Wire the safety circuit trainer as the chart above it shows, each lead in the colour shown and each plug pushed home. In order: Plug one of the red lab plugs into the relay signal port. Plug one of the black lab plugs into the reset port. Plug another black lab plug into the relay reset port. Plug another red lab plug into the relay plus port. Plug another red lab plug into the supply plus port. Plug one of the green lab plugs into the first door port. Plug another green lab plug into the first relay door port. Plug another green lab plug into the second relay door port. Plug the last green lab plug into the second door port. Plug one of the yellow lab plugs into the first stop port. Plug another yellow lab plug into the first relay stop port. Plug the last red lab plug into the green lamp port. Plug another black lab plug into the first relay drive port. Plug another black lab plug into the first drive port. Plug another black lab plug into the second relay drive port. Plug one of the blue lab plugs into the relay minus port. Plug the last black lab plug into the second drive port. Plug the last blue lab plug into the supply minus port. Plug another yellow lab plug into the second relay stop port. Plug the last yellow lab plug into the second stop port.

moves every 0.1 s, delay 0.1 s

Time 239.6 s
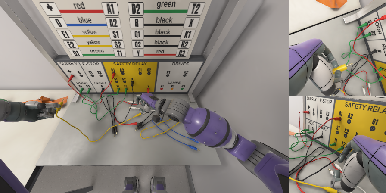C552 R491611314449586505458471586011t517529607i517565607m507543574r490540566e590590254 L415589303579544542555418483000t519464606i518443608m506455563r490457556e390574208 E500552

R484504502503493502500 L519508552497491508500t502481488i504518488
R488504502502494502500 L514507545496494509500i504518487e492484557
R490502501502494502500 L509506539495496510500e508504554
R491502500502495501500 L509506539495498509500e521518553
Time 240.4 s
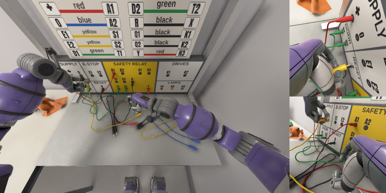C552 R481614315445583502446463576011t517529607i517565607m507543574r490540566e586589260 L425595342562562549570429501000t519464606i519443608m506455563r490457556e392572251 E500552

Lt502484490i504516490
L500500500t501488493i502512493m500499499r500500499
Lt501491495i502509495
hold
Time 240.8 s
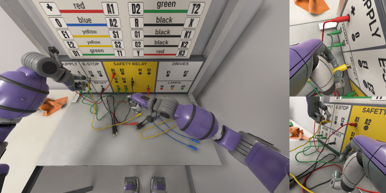C552 R481614315445583502447463576011t517529607i517565607m507543574r490540566e586589260 L426596343562562549571429501001t519465606i522443608m506455562r490457555e393572252 E500552

Li498510494
hold
Li502509495m500501501r500500501
hold
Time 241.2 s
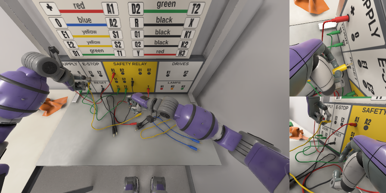C552 R481614315445583502447463576011t517529607i517565607m507543574r490540566e586589260 L426596343562562549571429501001t519465606i518443608m506454562r490457555e393572252 E500552

hold
L500500502499503500500
L500500504498506500500
L500501505497508500500
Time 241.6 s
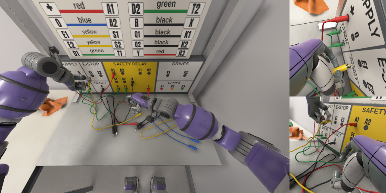C552 R481614315445583502447463576011t517529607i517565607m507543574r490540566e586589260 L426596344563562547571429499000t519465606i520443608m506455563r490457556e393572253 E500552

L500501505497508500500
L499500505497508500500
L498500505498507501500
L499500504498505501500
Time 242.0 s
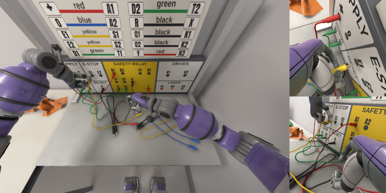C552 R481614315445583502447463576011t517529607i517565607m507543574r490540566e586589260 L425596346568564536570429494000t519465606i520443608m506455563r490457556e394570257 E500552

L500500502499502500500
hold
hold
hold
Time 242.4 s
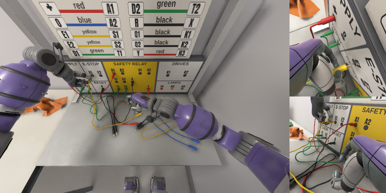C552 R481614315445583502447463576011t517529607i517565607m507543574r490540566e586589260 L425596346569565533570429493000t519465606i520443608m506455563r490457556e394570258 E500552

hold
hold
L499500499
hold
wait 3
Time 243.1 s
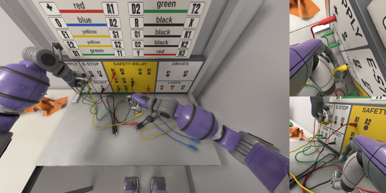C552 R481614315445583502447463576011t517529607i517565607m507543574r490540566e586589260 L425596346569565533570429493000t519465606i520443608m506455563r490457556e394570258 E500552

L500501500
L500502501
L500502502
L500501504
L500500504
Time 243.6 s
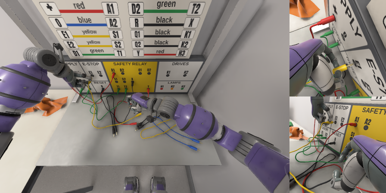C552 R481614315445583502447463576011t517529607i517565607m507543574r490540566e586589260 L425597347569565533570429492000t519465606i520443608m506455563r490457556e395570258 E500552

L500500504
L500500504
L500500503
L500500502
